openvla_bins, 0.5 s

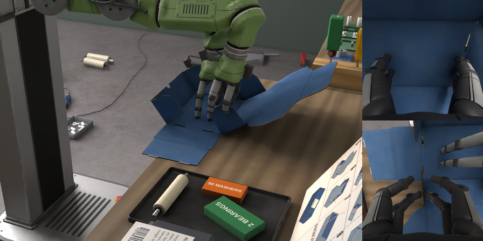R 104 -37 1312, -19 83 52, 38 -43 82, 33, tips 18 -25 147, 18 25 147, -18 6 143, -18 -8 143. L 93 -46 1481, 0 89 47, 39 -43 82, 126, tips 19 74 147, 18 -74 146, -18 -73 147, -18 74 147. Base. Camera 1409, 1 -89 -46

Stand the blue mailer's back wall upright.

113 125 133 128 128 128 67 128 128 128 128 128 128 128 128 128 128 128 128 128 128 128 128 128 128 236 128 128 128 128 128 128 128 127 128 128 128 128 128 128 128
